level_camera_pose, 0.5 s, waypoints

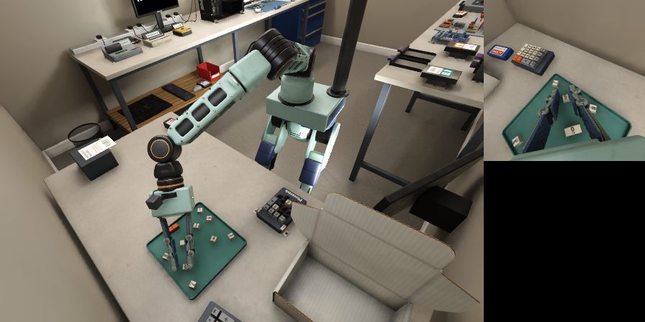R -188 596 264, 9 74 -66, -99 0 -13, 24. Base. Camera 642, -5 70 71, 100 7 0
R453649316509574434401500487024 B500500500

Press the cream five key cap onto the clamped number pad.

R453652316509574433401500487024
